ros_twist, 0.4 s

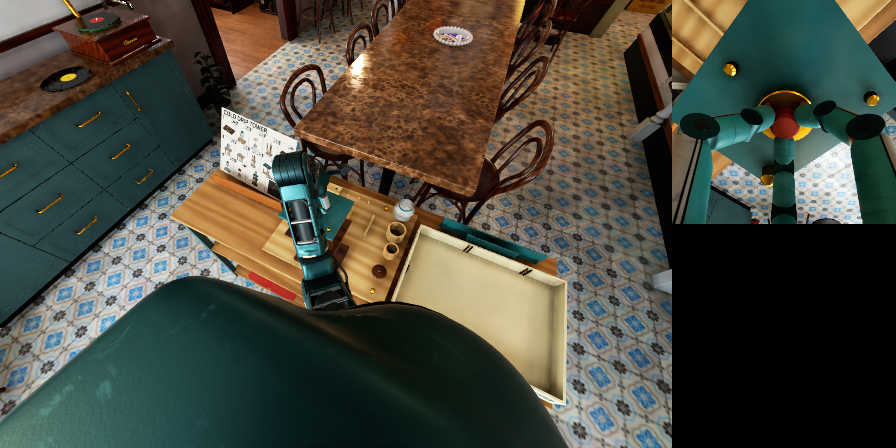R 368 342 363, 5 2 -100, -90 -43 -5, 19, tips 0 -18 151, 16 9 152, -15 9 151. Base. Head 38 59. Camera 84 42 934, 41 32 -85, 62 -79 0

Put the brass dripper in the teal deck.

twist: {linear: {x: 0.000, y: 0.000, z: 0.001}, angular: {x: 0.00, y: 0.00, z: 0.00}}
gripper: {position: 0.034}
thumb: {thumb_x: 0.000, thumb_y: -0.034, thumb_z: 0.007}
index: {index_x: 0.035, index_y: 0.022, index_z: 0.010}
middle: {middle_x: -0.037, middle_y: 0.021, middle_z: 0.009}
cmd_vel: {linear: {x: 0.000, y: 0.000}, angular: {z: 0.000}}
head: {pan: 0.00, tilt: 0.00}
